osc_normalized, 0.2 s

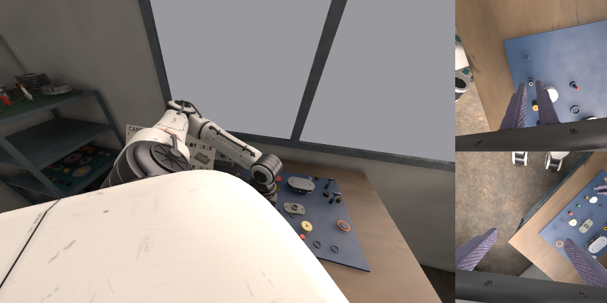R 440 5 423, 0 0 -100, 0 100 0, 128. L 283 305 59, -1 0 -100, 60 80 0, 18. Base. Head 70 38. Camera 100 81 585, 27 74 -61, 94 -34 0

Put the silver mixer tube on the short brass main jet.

[0.000, 0.000, 0.000, 0.000, 0.000, 0.000, -1.00, -0.002, 0.002, -0.082, -0.002, -0.004, 0.005, 0.72, 0.000, 0.000, 0.000, 0.000, 0.000]
